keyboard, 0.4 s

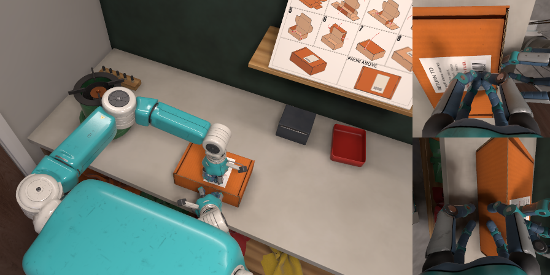R 13 1045 538, -7 68 73, 89 -28 35, 33, tips 0 -24 123, 24 0 123, 0 23 123, -24 0 123. L 41 1002 591, 1 100 1, 38 0 -92, 4, tips 0 9 123, 8 0 123, 0 -8 123, -9 0 123. Base. Camera 1945, 1 80 60, 100 -1 0

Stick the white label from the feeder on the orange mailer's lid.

R> r3 s1 z7 L> a1 r3 s2 z4 thumb 0 4 0 index 4 0 0 middle 0 -4 -1 ring -4 0 0
